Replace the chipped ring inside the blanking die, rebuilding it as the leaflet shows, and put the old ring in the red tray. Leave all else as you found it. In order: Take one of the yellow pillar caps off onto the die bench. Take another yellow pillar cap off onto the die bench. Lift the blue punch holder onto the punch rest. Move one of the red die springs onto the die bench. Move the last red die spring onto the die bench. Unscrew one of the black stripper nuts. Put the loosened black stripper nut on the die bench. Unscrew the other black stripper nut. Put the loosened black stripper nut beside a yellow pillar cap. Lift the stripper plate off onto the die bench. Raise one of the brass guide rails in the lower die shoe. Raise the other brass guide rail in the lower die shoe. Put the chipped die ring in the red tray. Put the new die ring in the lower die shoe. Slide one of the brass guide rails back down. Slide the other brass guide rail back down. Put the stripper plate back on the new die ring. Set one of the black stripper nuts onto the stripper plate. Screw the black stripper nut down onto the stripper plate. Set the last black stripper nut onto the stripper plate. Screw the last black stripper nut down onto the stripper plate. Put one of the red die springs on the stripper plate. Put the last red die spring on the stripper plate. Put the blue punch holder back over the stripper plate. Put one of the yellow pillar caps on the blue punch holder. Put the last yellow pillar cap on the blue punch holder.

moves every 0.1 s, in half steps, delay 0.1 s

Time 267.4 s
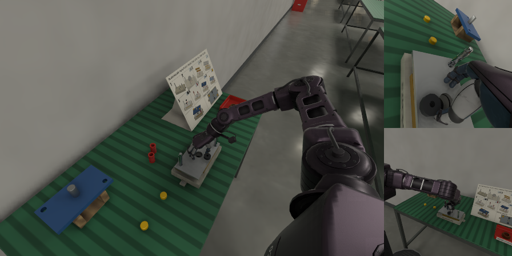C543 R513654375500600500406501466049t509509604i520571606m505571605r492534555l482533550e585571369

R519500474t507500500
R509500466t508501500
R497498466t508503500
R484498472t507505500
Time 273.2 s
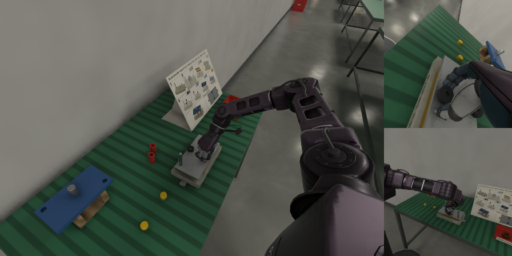C543 R521655374500600500435500424036t512515604i520563605m505563605r492534555l482533550e582573370

hold
Rt500506500i500494500m500495500
Rt500503500i500497500m500498500
Rt501510499i500496499m500496499r500500499l500500499
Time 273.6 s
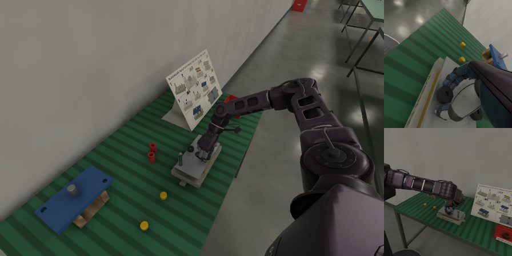C543 R521655374500600500438500421034t512516604i520562605m505562605r492534555l482533550e581573370

Rt500504500i500495500m500496500r500499500l501500500
Ri500496500l501500500
Rt500497501i500502501m500499501
Rt501508498i499498499m500498499r500501499l500500499
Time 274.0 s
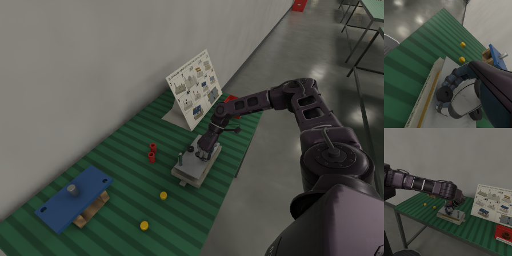C543 R520655374500600500438500422025t513520604i520558605m505558605r492533555l483533550e581573370

Rt502518495i499493498m500494497r500500498l500500498
R501500498500502500500t501516496r500500497
R500500497500516500500t501515496i499492498m500492498l500500498
R500500497500532500500i499491498m500492498r500500498l500500498
R498500499500542500500i499492498r500500498
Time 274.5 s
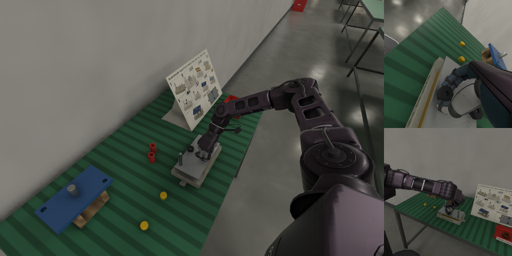C543 R521655374500600500435500424022t513523604i520558605m505558605r492533553l482533548e582573370

R498500499500546500500r500500498l500500498
R498500499500548500500
R498500499500550500500r500500498l500501498
R498500499500550500500
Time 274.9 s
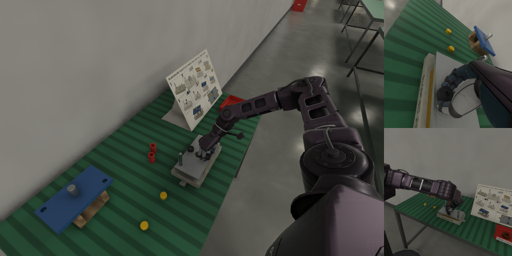C543 R521655374501600500415500447022t512523604i520557605m505558605r492533551l482533546e587571369

R500500500500550500500t503516495m499491497r500501498l500501498
R500500500502546501500t504518495i498491498m499490497
R499500502502540501500t505520493i498490497m499489496l500501499
R497500500500526500500t505521493i498489497m500488496r499501499l500501499
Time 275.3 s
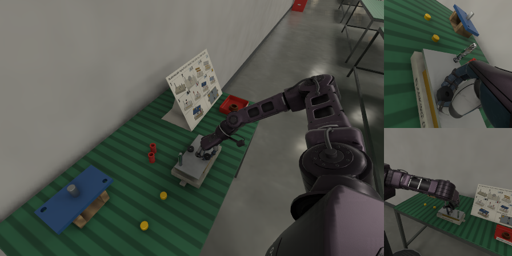C543 R521655374500600500403500477021t511523604i520557605m505558605r492534548l482534544e591569367

hold
Rt506521493
R499500502
hold
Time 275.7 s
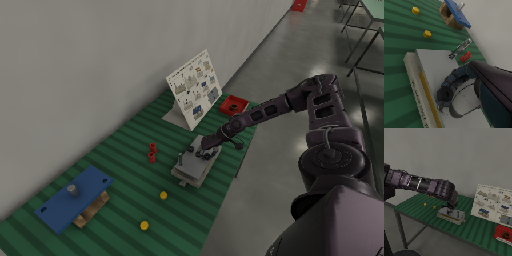C543 R521655374500600500401500488021t511523604i520556605m506558605r491535547l482535543e592568367

Ri498490497m499488495r500501499
R499500502501510498500
R499500502501524498500
R499500502501534498500t507522492r500501500
R500500500500538500500
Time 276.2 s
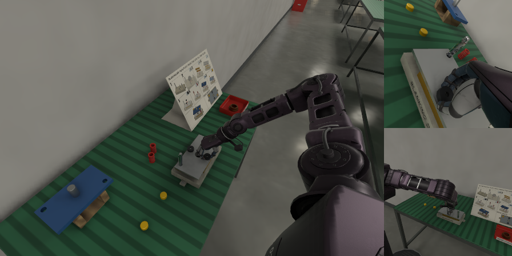C543 R521655374500600500400500497021t511523604i520556605m506558605r492536547l482535543e592568367

R500500500500538500500
R499500502500540500500
R500500503501540498500t510522492
R500500503500530500500
